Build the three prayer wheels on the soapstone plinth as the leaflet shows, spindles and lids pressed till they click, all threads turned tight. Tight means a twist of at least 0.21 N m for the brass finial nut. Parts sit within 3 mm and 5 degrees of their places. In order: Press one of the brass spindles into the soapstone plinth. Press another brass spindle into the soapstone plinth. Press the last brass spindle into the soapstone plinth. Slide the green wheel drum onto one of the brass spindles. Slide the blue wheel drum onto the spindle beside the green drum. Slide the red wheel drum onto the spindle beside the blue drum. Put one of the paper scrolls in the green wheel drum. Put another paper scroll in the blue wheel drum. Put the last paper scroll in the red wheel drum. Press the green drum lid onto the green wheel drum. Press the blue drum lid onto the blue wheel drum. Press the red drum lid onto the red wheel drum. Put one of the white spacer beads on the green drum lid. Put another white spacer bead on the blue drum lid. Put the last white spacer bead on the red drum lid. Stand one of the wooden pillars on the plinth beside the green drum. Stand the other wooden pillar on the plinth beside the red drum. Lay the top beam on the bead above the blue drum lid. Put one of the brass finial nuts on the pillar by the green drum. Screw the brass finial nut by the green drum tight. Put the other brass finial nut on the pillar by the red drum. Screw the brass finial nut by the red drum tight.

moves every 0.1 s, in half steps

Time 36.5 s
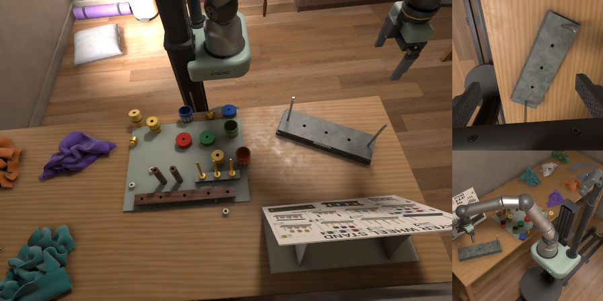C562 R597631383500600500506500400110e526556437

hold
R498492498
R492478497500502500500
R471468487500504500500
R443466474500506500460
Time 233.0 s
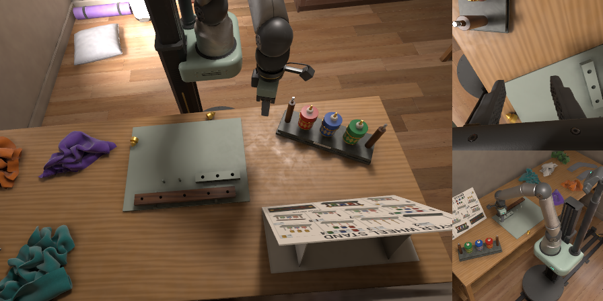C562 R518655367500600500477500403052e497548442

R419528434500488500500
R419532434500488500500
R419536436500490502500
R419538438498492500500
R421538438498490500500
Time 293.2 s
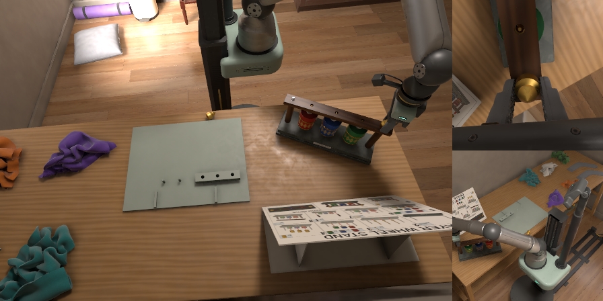C562 R608671358501600500549500587028e585575437

R498500500500562500500
R500500500502560500500
R500500500502556500500
R500500500500538500500
hold
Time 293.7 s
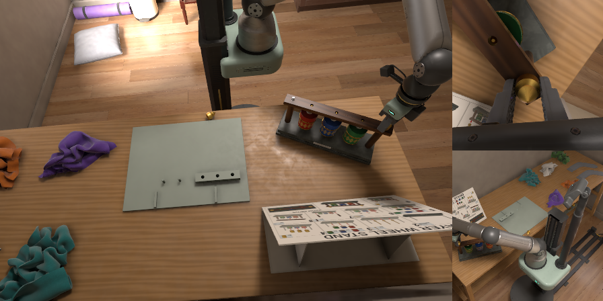C562 R608671358501600499582500558028e589578440

hold
R500502500502518500500
R500502500502536500500
R500502500500542500500
R500500502500538500500
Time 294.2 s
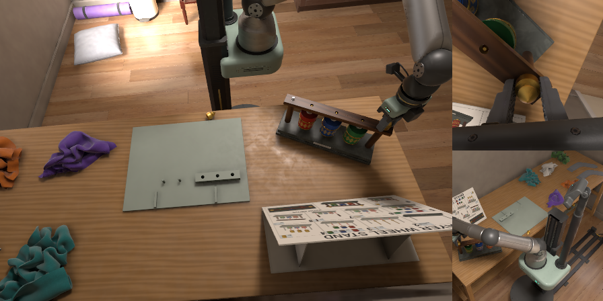C562 R608671358501600500593500536028e591580441

R500500502500524500500
hold
hold
R502500500500500500513
hold
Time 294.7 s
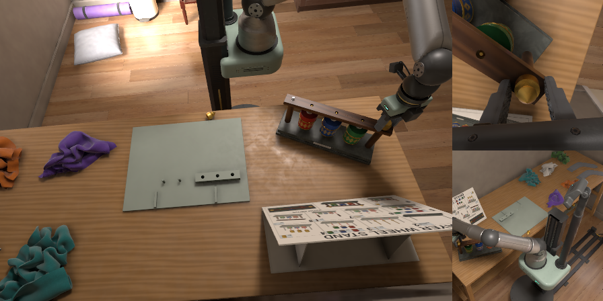C562 R608671358500600500595500530040e591580441

hold
hold
R498498500
R498486500
R498470500
R496446498500494500500
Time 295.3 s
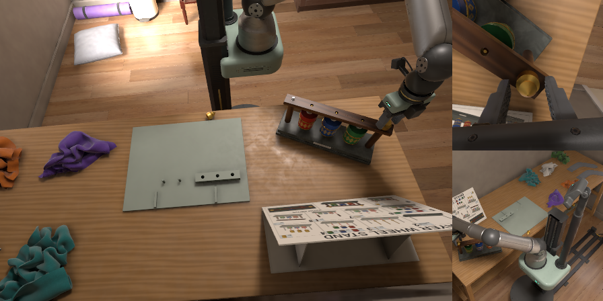C562 R608666358500600500595500530040e590579442

R488430501500490500500
R458438502500484500500
R430460505502478500503
R428482505502472500500
R436498505500468500500
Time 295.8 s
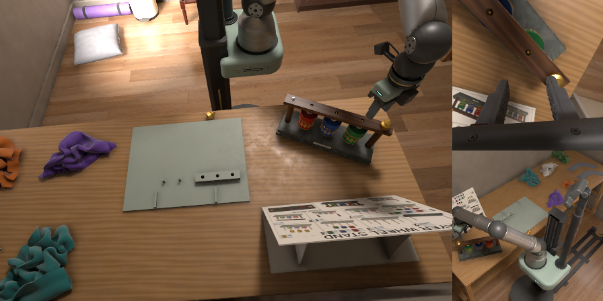C562 R594655359501600500587499549043e581568444

R436508505500466500500
R428512505500466500500
R416516507500466500500
R406522508500466500500
R400526508498468502500
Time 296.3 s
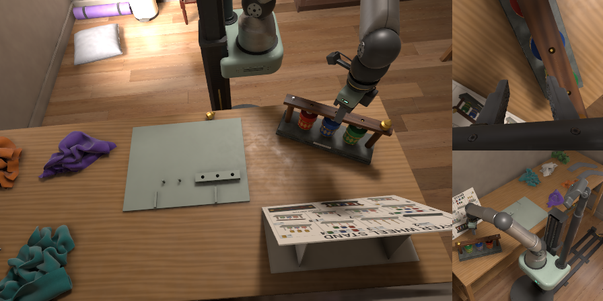C562 R571659361501600500567499575043e570561442

R399526512498468502500
R399524516500470500500
R399524518500470500500
R402524522500468500500
R402524526500468500500
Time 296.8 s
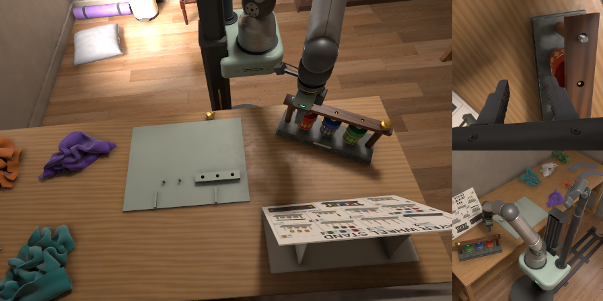C562 R544666367501600500542500591043e556554439

R400524528500468502500
R403524532500466502500
R405522534500466500500
R403522536500466500500
R405522538500466502500
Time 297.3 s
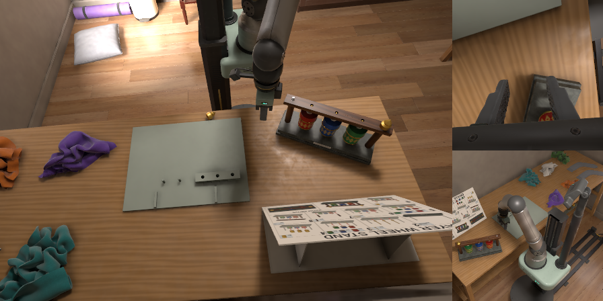C562 R517673377501600500511500599043e542550437

R406522540500468502500
R406522542500468500500
R410522541500466500500
R419522536500466502500
R429520531500466502500
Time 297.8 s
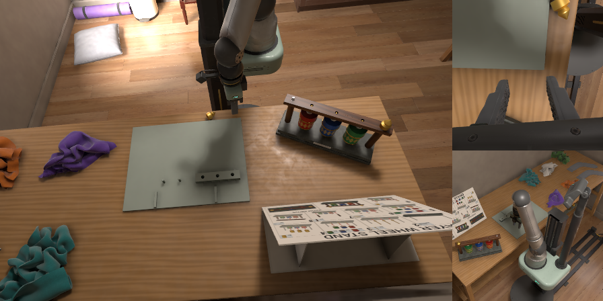C562 R494679388501600500479500598043e530550433

R439520528500464500500
R442522526500466500500
R440530526500472500500
R436538527500478502500
R442552526500480502500
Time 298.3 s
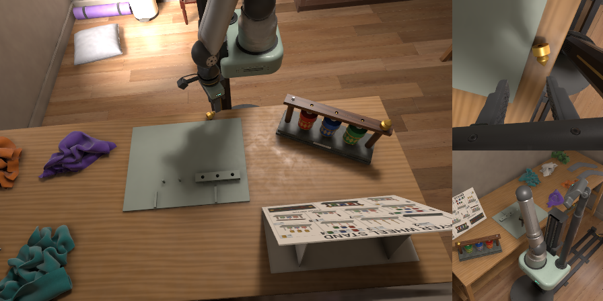C562 R477687396500600500454500589043e519552425

R454562521500480500500
R473554511500486500500
R490536505
R500516500
R500504500500498500500
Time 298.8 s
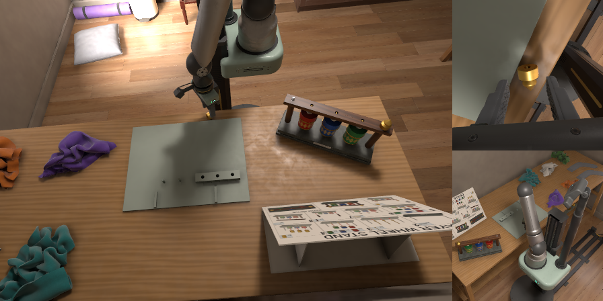C562 R472698398501600500446500584043e508558416

hold
R500500500
R500502500
R498508500
R496514498498498500500
R496520498498496502500
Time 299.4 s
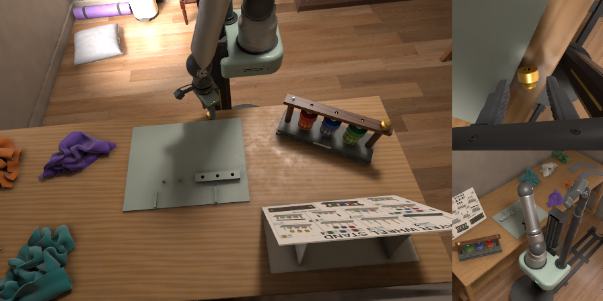C562 R472700398501600500445501584043e506559415

R498522500
R500522500
R498522500
R500520500
R500516500
